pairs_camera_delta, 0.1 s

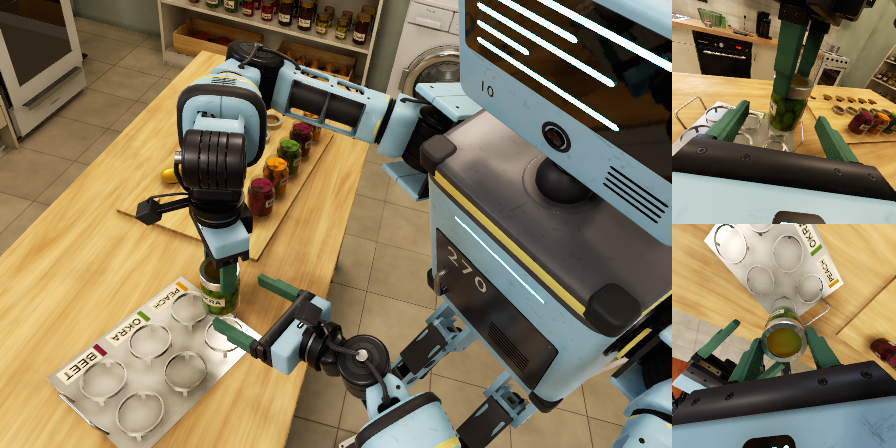R -174 68 722, -15 69 71, -49 -67 56, 59. L -138 119 727, -85 -35 40, 53 -54 66, 92. Base. Camera 786, 16 -70 -70

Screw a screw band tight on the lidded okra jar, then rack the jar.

R: position x=+0 y=+3 z=-4 rotation rx=+1.7 ry=-8.4 rz=-8.0 grip=-10 | L: position x=-34 y=-12 z=+19 rotation rx=+0.0 ry=-0.1 rz=+0.0 | base forward=+0 left=+0 turn_left=+0.0
